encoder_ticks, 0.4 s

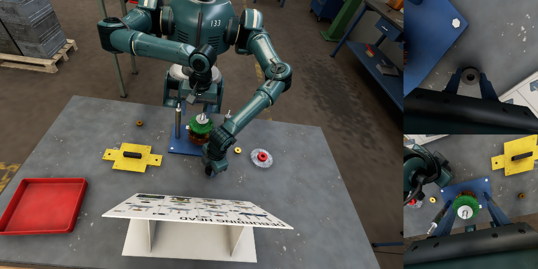R joints 100 8 -88 80 -80 95 -107, 461 28 223, -1 0 -100, 0 -100 0, 74. L joints 90 16 -115 63 -77 68 -14, 568 115 23, 0 -1 -100, 85 52 0, 40. Torso joints 430. Base. Camera 949 25 713, -63 5 -78, -7 99 12
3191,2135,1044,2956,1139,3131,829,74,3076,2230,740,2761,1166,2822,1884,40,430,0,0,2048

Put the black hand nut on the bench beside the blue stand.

3164,2104,1029,3024,1122,3094,922,74,3060,2225,739,2747,1162,2811,1870,29,430,0,0,2048
